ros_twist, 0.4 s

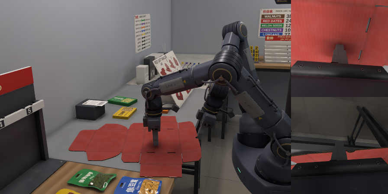R 334 -31 5, 34 -1 -94, 1 100 0, 0. L 518 51 15, -4 0 -100, 0 100 0, 0. Base. Camera 477 1136 545, 7 -95 -29, -100 -7 -2

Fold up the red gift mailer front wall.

right_twist: {linear: {x: 0.056, y: 0.000, z: 0.103}, angular: {x: 0.00, y: 0.00, z: 0.00}}
right_gripper: {position: 0.000}
left_twist: {linear: {x: 0.000, y: 0.000, z: 0.000}, angular: {x: 0.00, y: 0.00, z: 0.00}}
left_gripper: {position: 0.000}
cmd_vel: {linear: {x: 0.000, y: 0.000}, angular: {z: 0.000}}
